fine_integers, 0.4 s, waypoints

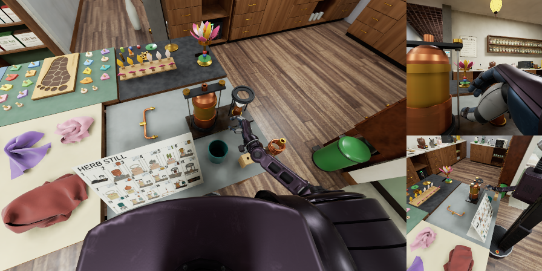R 471 -170 163, 62 60 -50, 77 -34 55, 28, tips 13 19 105, 20 59 106, 5 59 106, -8 34 56, -18 32 50. Base. Camera 115 -7 716, 47 -3 -88, -7 -100 0
47064,-17017,16278,-20104,-17810,-15455,2762,1258,1914,10497,1987,5937,10556,520,5934,10558,-809,3383,5565,-1785,3232,4988,0,0,0

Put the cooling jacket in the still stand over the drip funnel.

44796,-13940,15465,-16892,-23167,-11990,2727,1273,1914,10502,1984,5935,10578,495,6013,10590,-812,3389,5579,-1769,3224,4980,-7,6,-3
